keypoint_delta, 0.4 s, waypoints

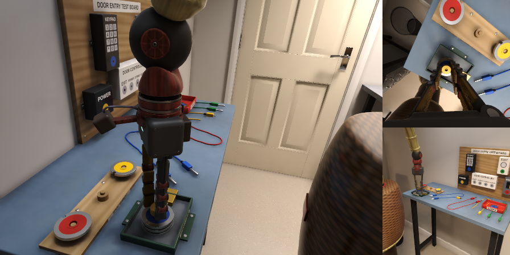R -38 315 341, 0 100 0, -35 0 94, 26. Camera 372, 3 43 90, 100 -7 0

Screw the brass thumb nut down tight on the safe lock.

R500500500493501488508501513
